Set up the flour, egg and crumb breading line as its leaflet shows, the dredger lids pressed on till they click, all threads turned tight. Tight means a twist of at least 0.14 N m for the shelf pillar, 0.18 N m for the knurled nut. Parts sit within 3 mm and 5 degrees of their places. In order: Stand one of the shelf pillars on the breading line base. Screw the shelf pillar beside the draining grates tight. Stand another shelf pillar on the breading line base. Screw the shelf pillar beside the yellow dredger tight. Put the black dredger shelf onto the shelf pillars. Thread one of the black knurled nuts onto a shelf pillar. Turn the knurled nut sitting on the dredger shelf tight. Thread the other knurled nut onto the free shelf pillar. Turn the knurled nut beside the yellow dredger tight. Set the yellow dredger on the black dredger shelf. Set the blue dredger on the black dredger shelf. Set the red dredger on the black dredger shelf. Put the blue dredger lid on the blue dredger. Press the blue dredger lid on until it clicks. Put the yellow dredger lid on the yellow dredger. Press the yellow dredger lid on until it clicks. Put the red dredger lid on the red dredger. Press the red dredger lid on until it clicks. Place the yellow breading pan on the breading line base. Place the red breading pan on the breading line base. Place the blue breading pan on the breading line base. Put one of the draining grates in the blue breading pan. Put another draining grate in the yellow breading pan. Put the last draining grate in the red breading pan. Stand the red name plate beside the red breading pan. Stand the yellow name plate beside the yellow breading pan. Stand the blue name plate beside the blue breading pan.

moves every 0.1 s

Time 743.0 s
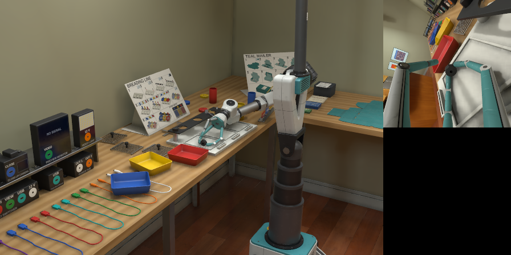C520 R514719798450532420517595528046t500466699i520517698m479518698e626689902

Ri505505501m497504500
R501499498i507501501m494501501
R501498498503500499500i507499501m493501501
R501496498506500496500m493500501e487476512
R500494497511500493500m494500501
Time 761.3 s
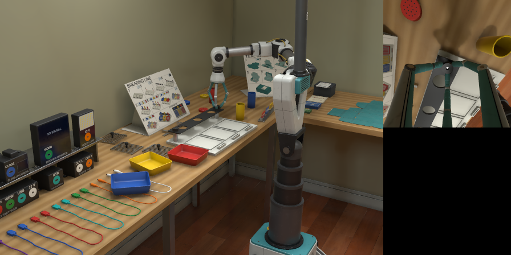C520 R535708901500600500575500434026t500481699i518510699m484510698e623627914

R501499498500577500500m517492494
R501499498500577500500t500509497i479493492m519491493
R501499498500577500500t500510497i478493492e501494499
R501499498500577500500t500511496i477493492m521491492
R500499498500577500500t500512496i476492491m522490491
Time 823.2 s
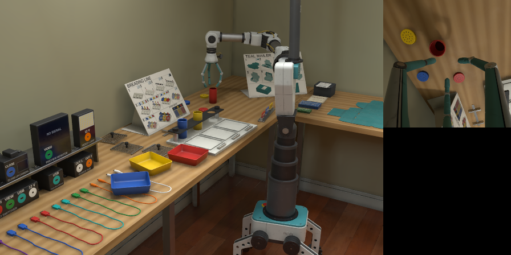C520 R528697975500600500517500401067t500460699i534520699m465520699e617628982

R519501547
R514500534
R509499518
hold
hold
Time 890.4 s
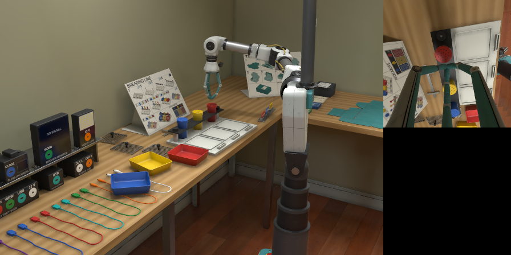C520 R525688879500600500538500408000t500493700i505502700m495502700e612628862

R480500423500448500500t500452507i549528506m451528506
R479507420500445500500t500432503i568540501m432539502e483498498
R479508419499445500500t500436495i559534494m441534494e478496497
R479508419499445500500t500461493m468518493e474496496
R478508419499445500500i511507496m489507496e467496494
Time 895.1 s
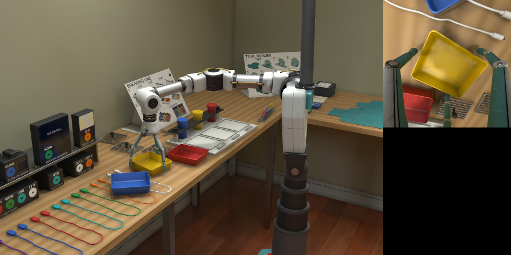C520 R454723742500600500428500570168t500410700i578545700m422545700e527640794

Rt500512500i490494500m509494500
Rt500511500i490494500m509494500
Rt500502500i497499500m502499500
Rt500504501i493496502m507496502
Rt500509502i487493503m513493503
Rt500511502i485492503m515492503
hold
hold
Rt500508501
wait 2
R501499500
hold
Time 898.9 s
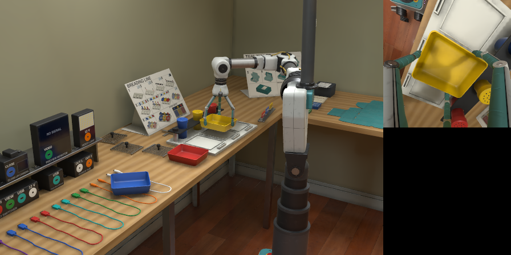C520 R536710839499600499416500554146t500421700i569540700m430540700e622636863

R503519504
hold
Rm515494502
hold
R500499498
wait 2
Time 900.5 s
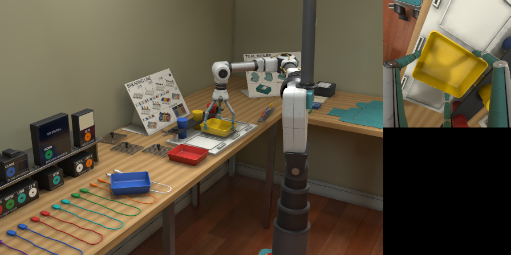C520 R536715839499600500416499554146t500422700i569540700m430540700e622637863

R500504498
R501504498
R501505498
R501505498
R501504499500499500500
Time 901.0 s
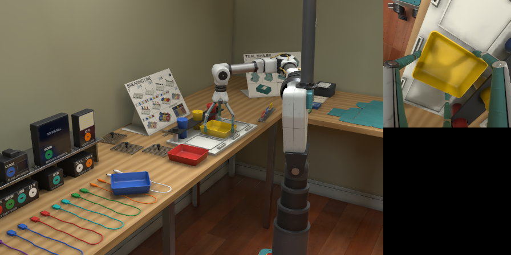C520 R536718839499600499416500554147t500422700i569541700m430541700e622638863

R500502499
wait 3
R501499499t500504501i493497501m508497502
Rt500499500i500500501m500500501
Ri501500500m499500500
Rt500498500i501501500m499501500
Rt500498500i501501500m499501500
Rt500498500i502501500m498501500
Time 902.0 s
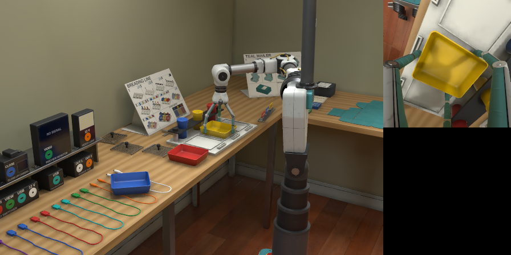C520 R536719839499600499415500553154t500418700i572543700m426543700e622638863

Ri501501500
Rt500497500i501500500
Rt500496500
Ri501500499m500500499
Ri501500499
hold
Ri501500500
hold
R501496498
R501484498
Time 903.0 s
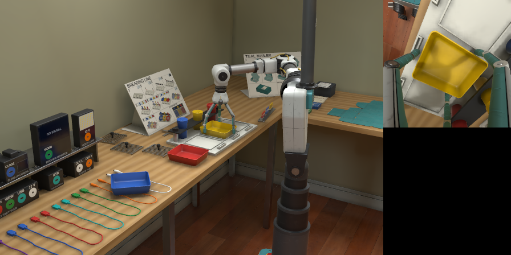C520 R536719839499600499415500553158t500414700i574543700m426543699e622638863

R499471496
R491463483
R483464467t500497500i503502500m497502500e473487500
R472476449501499499500t500493500i506504500m494503500
R465490436501498499500i505503500
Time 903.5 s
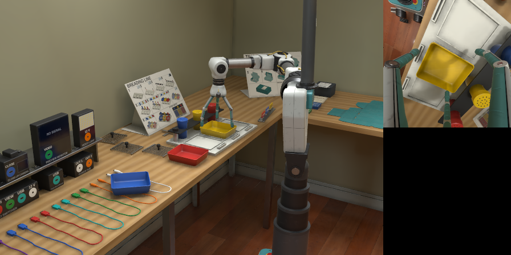C520 R531707831499600500415499553166t500411700i577545700m423545699e614634863

R461501429
R460505427500498500500
R460506426499498500500e430496481
R460506426e431495476
R460506426500498500500
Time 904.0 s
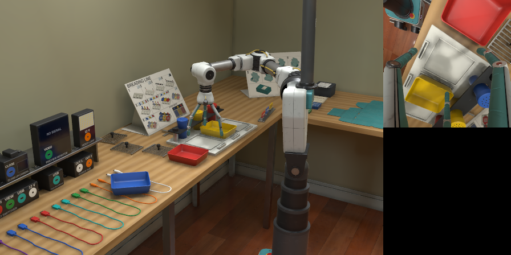C520 R514708801500600500414500551172t500407700i580546700m420546699e583631856

R460505427500498501500
R463505431500498501500
R467505438499498501500
R475504451e461502471
R482502465e473501478
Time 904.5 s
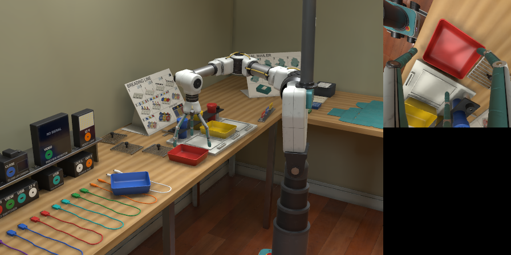C520 R500711776500600500413500549172t500407700i580546700m420546699e557631840

R490500480500499501500e486499488
hold
hold
hold
hold
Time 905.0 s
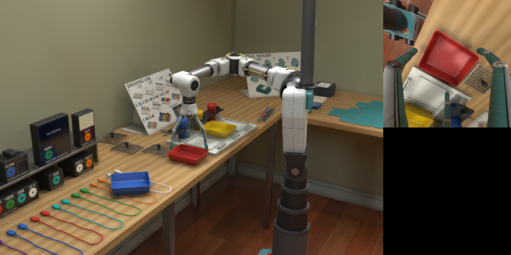C520 R496711769500600500412500548172t500407700i580546700m420546699e553631837

hold
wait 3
R501507496500501500500
R501516494
R501523494
R500525495500501500500
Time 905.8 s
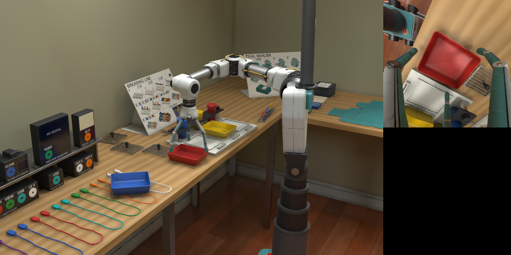C520 R497715768500600500412500548172t500407700i580546700m420546699e553633836

R500522497
R501519498
R501512499
hold
hold
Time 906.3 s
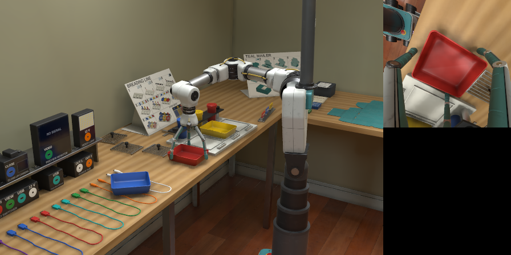C520 R497723768500600500413500549172t500407700i580546700m420546699e552637836

Rt500502500i498499500m503498500
Rt500507500i493496500m508496500
Rt500511500i490494500m511494500
Rt500510500i490494500m510495500
Rt500509500i497498500m504497500
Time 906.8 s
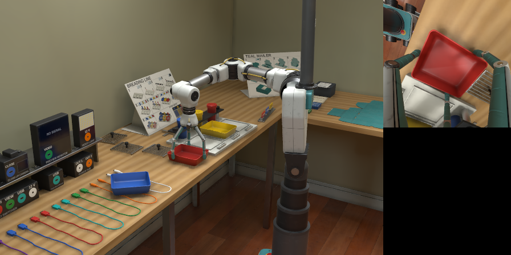C520 R497723768500600500413500549150t500418700i571541700m430540699e552637836

Rt500499500m502499501
Rt500503501i492496502m508495502
Rt500507502i485492503m515492503
Rt500511502i483491503m517491503
Rm517492502
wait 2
R501484499
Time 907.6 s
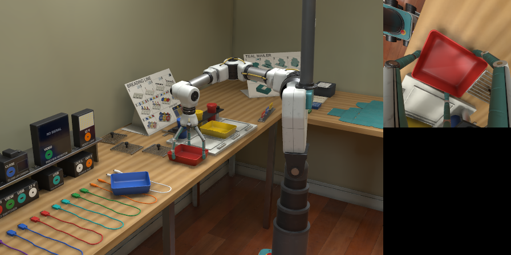C520 R497723768500600500413500549146t500421700i570539700m432539700e552637836

R502469500
R508451505
R517445513e520474515
R530451527e535476526
R543463539500501500500
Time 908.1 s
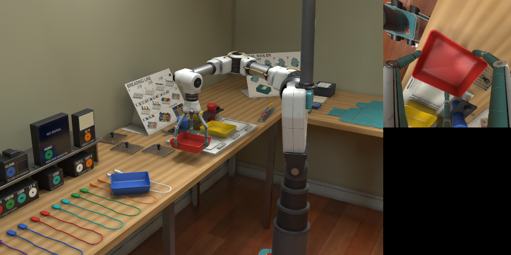C520 R501706772499600500413499549146t500421700i570539700m432539700e558629840

R554479549
R558490554501501499500
R559497556501501499500
R557499558i483493502
R554498560
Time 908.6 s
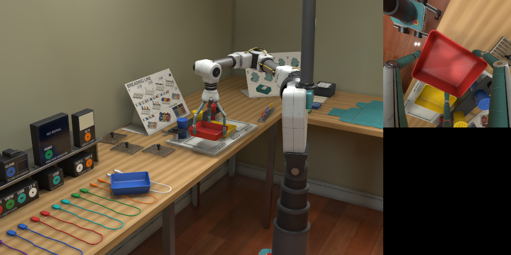C520 R521702792499600500413499550146t500421700i570539700m432539700e587629857

R551498563501501499500e587511521
R547499566501502499500e586511514
R542499569e583512507
R537499572e576514501
R532498575501501500500
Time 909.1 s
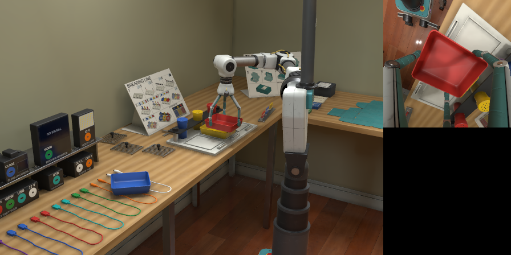C520 R541702820499600500414499551146t500421700i570539700m431538700e622634863

R527498577t500509501m517493502
R524498578501501500500
R521499578
R520502576501501500500
R517513566501501500500
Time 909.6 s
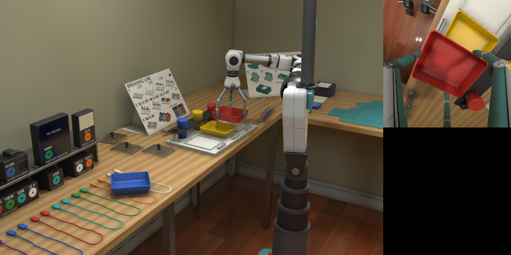C520 R552702853499600500415499552146t500421700i570540700m432539700e641638860

R514525552
R509531531
R505529514
R501518503
R500508499501501500500
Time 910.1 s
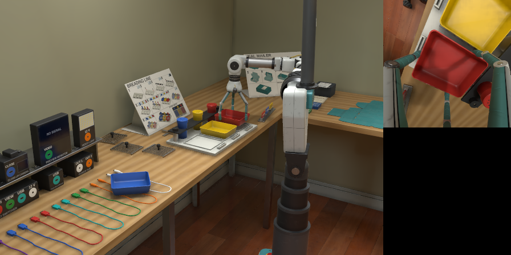C520 R556713871499600500415499553146t500421700i570540700m432539700e645639859

hold
hold
R501498498i483494502m517493502
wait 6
R500498498
Rm518494502
hold
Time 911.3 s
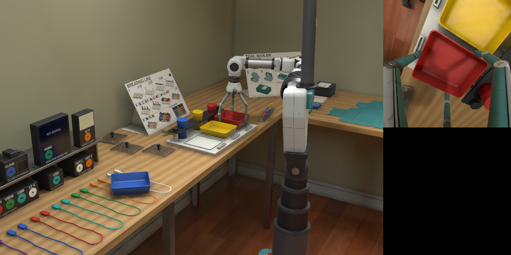C520 R556714871500600501416499554146t500422700i570540700m432539700e645639860

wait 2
R500499499
R500501499
R501503498
R501504498
R501504498
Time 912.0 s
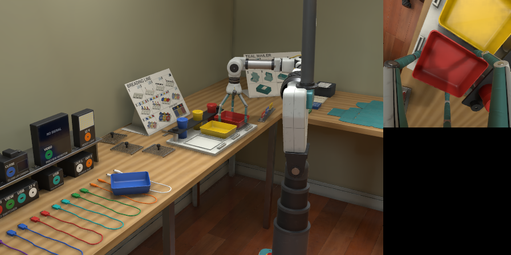C520 R556715870500600501416499554146t500422700i570540699m432540700e645640860

R500504498
R500504499
R501504499
R501504499
R501504498i482494503
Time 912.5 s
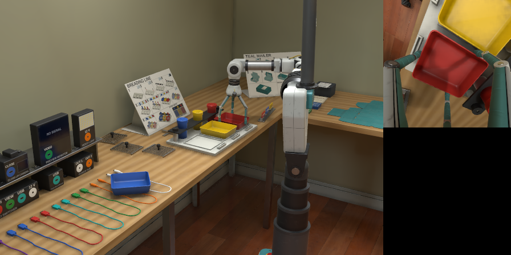C520 R556718871500600501416499554146t500422700i570540699m432540700e645640860

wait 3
R501499499t500505501i486495502m513495502
Rt500502500i495498501m504498501
Rt500499500i501500500m499500500
Rt500499500i501501500m499501500
Rt500498500i502501500m499501500
Rt500498500i502501500m499501500
Rt500497500i503502500m497502500
Ri501501500
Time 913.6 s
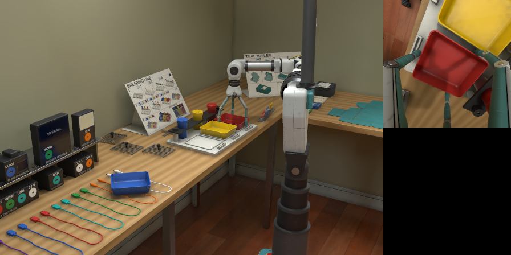C520 R556719870500600501416499554154t500418700i574543699m428542700e645640860

Rt500497500
hold
Rm499500500
Rt500499500
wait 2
R501489498
R501480498
R500469498
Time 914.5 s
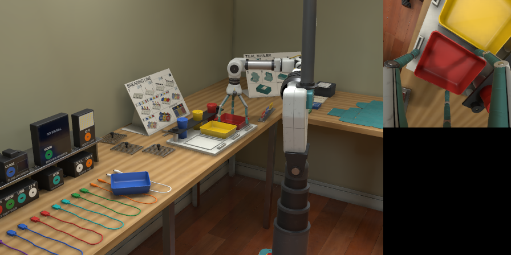C520 R556716870499600501416499554159t500414700i574543699m426543699e645640860

R500466498
R500469499
R500475499t500497500i503501500m497502500
R501484499t500493500i506503500m494503500
hold
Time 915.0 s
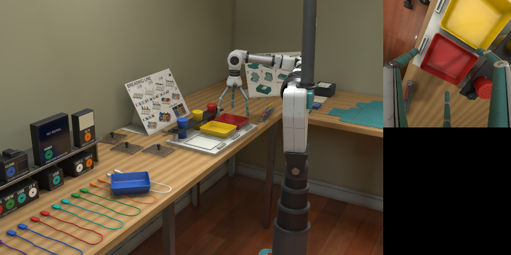C520 R556705870499600501416499554169t500409700i578546699m421546699e645639860

hold
hold
hold
B501503500
B504514500
B507529500
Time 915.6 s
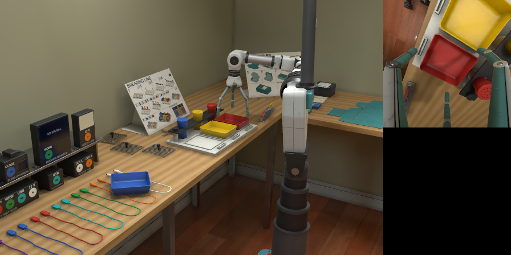C520 R555705870499600500416499554172t500407700i580546699m420546699e643639858

B510544500
B513554500
B514558500
B514556499
B512548500
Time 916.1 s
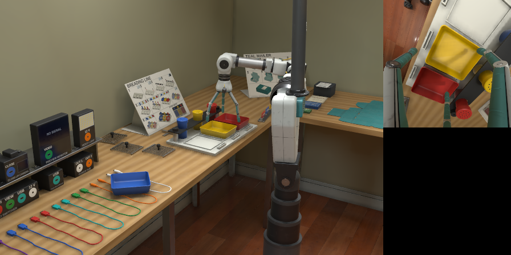C520 R539704841500600502416499554172t500407700i580546699m420546699e629639835

R503502504499500500500 B510536500
B506521500
hold
hold
hold
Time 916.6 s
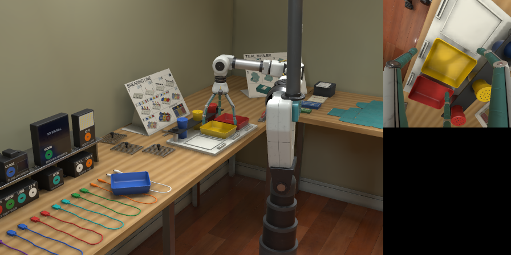C520 R536705837500600501416499554172t500407700i580546699m420546699e625639825

hold
hold
hold
hold
R500497497
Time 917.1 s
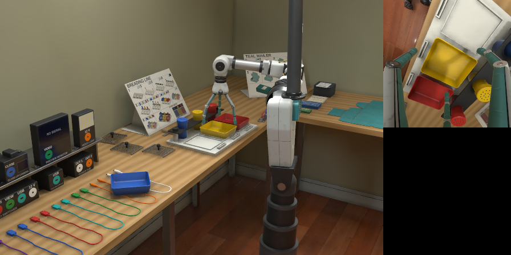C520 R535705836500600501416499554172t500407700i580546699m420546699e624639825

hold
hold
R493499488500498500500
R484500475500496500500
R472500458500494500500
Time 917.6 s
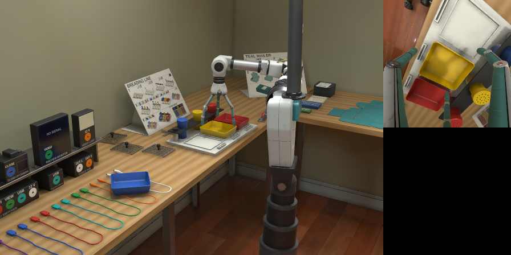C520 R533705833500600501415499552172t500407700i580546699m420546699e622639826

R463501447500492500500
R458501438500491500500
R455501434500490500500
R454502432500490500500
R454501431500490500500e440495502
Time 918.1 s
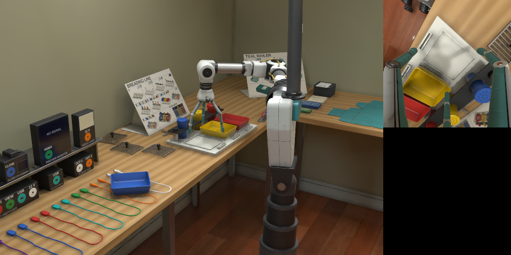C520 R514706806500600501408500539172t500407700i580546699m420546699e603637829

R454501431500490500500e437494498
R454501432500490500500e435494494
R454501432499490500500e432498489
R454502432499490500500e431498484
R454502432499490501500
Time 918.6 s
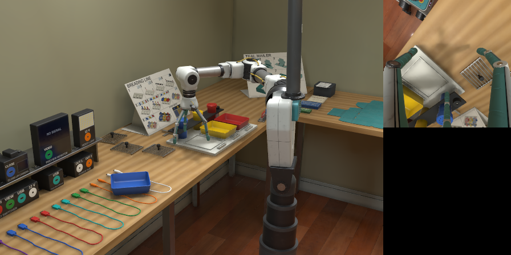C520 R495707778501600501403500526172t500407700i580546699m420546699e573635825

R454501432500490501500
R454502432500490501500
R454502432500490501500
R454502432500490501500e437500460
R454501432499490501500e439500455
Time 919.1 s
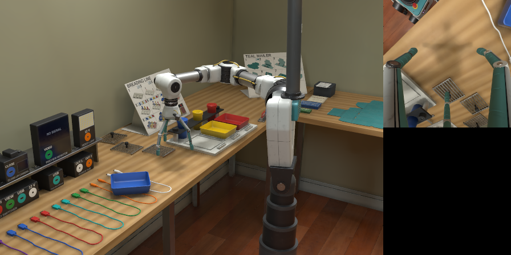C520 R477708753500600501401500513172t500407700i580546699m420546699e543635811

R454501432499490500500e443499451
R454501432500490500500
R454502432500490501500
R455502432500490501500
R454502433500490501500
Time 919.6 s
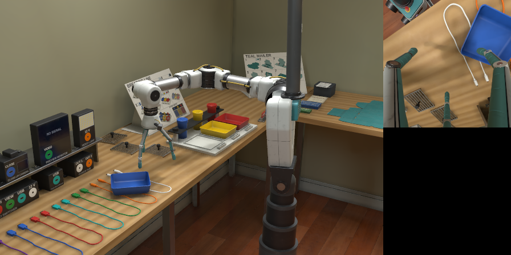C520 R458709725501600501400501498172t500407700i580546699m420546699e520635787

R455501434500490501500
R458501437500490501500
R463501443500491501500
R471501455500493501500
R479500468500495502500
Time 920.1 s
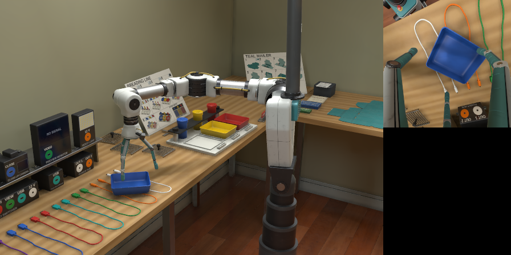C520 R439711698501600501401501484172t500407700i580546699m420546699e506636759

R488500482
R495499492
hold
hold
hold
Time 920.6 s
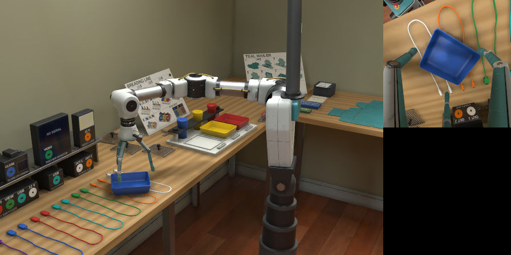C520 R437711695500600501402500482172t500407700i580546699m420546699e505637754

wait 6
R501500498
R501500497
hold
hold
hold
R502507496
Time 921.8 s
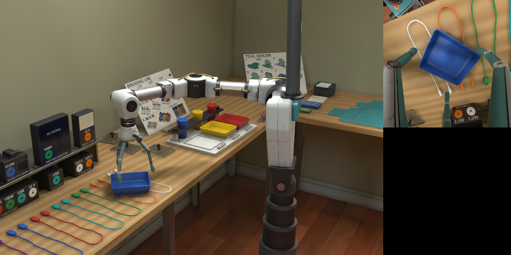C520 R437711695500600501402500483172t500407700i580546699m420546699e505637753

R503515492500499500500
R503523491
R503525493
R502523496
R502519498
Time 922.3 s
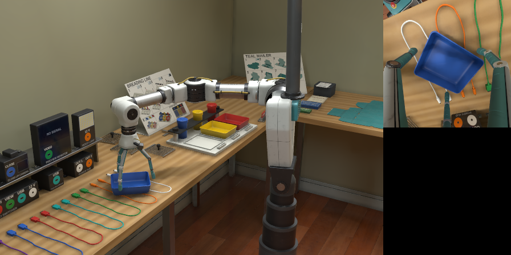C520 R438719693500600501402500482172t500407700i580546699m420546699e504641752

R501512498
hold
hold
Rt500502500i497498500m503499500
Rt500507500i492495500m508496500
